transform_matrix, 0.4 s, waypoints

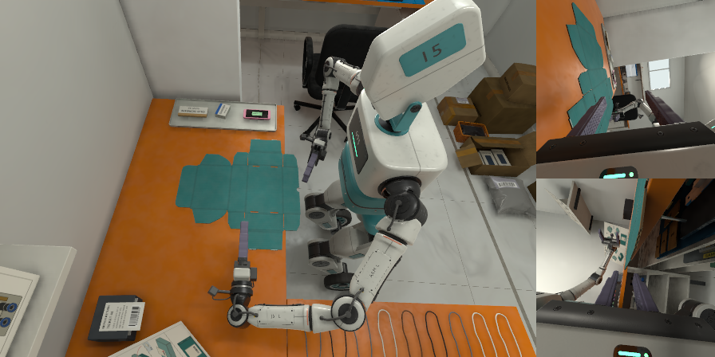R 247 -81 753, 38 93 0, 0 0 -100, 34. L 492 224 873, 0 -100 0, 0 0 100, 90. Base. Camera 461 603 1793, -4 -54 -84, -100 -1 5
right matrix: 0.927 0.004 0.375 0.247 -0.375 0.003 0.927 -0.081 0.003 -1.000 0.005 0.753; gripper: 0.034
left matrix: 1.000 -0.001 0.000 0.492 0.000 0.005 -1.000 0.224 0.001 1.000 0.005 0.873; gripper: 0.090
base: 0.000 0.000 0.000

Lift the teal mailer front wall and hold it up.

right matrix: 0.910 0.003 0.415 0.257 -0.415 0.000 0.910 -0.071 0.003 -1.000 0.002 0.753
left matrix: 1.000 -0.001 0.000 0.492 0.000 0.001 -1.000 0.224 0.001 1.000 0.001 0.872
base: 0.000 0.000 -0.001
